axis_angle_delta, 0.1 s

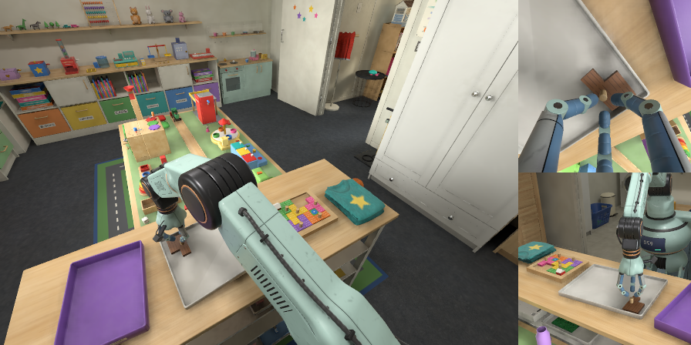R 605 149 67, 0 0 -100, 94 35 0, 23, tips 0 -20 146, 17 9 146, -17 9 146. Base. Camera 44 164 750, 66 -42 -63, -54 -84 0

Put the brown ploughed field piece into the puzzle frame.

position: -0.1 -0.2 -0.3; rotation: 0.85 -0.52 -0.07 0.1; gripper: 2.3; thumb: 0.0 0.1 0.0; index: -0.1 0.0 0.0; middle: 0.0 0.0 0.0
base: 0.0 0.0 0.0
